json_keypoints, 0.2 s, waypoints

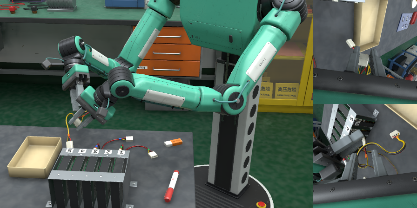R 697 -168 1023, 46 57 -68, -5 -75 -66, 28. L 745 -128 992, 35 -60 -72, 33 -64 69, 21. Camera 1448 716 1607, -71 -54 -45, -61 79 1
{"right": {"points": [641.9, -235.6, 1105.5, 698.2, -149.5, 1039.2, 695.7, -185.7, 1007.6]}, "left": {"points": [702.3, -56.4, 1078.4, 751.5, -141.1, 1006.3, 738.1, -115.2, 978.1]}}

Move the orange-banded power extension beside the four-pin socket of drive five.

{"right": {"points": [641.6, -235.9, 1104.2, 697.6, -156.0, 1032.6, 696.1, -178.6, 1012.6]}, "left": {"points": [702.3, -56.2, 1078.5, 748.1, -134.5, 999.3, 741.5, -121.6, 985.2]}}
